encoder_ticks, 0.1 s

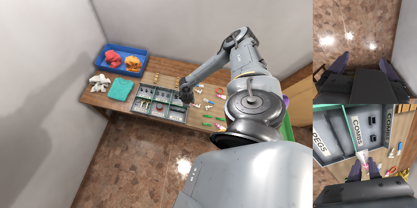R joints 57 81 -116 111 -52 -39 -76, 172 -518 115, -12 -35 -93, 27 -91 31, 24. L joints -17 9 12 118 43 -107 39, 300 400 179, 0 0 -100, 100 0 0, 94. Torso joints 619. Base. Camera 190 -54 931, 21 -38 -90, -87 -48 0
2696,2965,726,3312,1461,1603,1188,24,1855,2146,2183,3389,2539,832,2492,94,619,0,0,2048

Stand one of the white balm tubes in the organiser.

2669,2997,735,3332,1706,1509,1141,19,1855,2147,2183,3390,2539,832,2493,94,619,0,0,2048
